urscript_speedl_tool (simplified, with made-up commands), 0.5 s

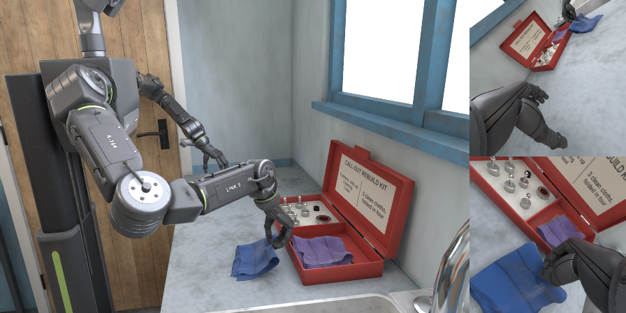R 77 448 715, -30 95 -5, 94 31 18, 0, tips 14 34 104, 17 49 104, 6 45 107, -10 41 102, -23 42 92. L -103 417 1200, 5 100 -3, -87 5 49, 72, tips 13 3 104, 17 -82 105, 4 -82 105, -10 -82 102, -24 -82 89. Base. Camera 514, -1 28 96, 100 5 0

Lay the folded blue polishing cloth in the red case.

right: speedl(in_tool([-0.005, 0.020, -0.030, 0.04, 0.01, 0.00]), a=5)
right: rq_move(255)
right: set_thumb([0.000, 0.000, 0.000])
right: set_index([0.000, 0.000, 0.000])
right: set_middle([0.000, 0.000, 0.000])
right: set_ring([0.000, 0.000, 0.000])
right: set_little([0.000, 0.000, 0.000])
left: speedl(in_tool([0.000, 0.000, 0.000, 0.00, 0.00, 0.00]), a=5)
left: rq_move(26)
left: set_thumb([0.000, 0.000, 0.000])
left: set_index([0.000, 0.000, 0.000])
left: set_middle([0.000, 0.000, 0.000])
left: set_ring([0.000, 0.000, 0.000])
left: set_little([0.000, 0.000, 0.000])
set_base([0.000, 0.000, 0.000])
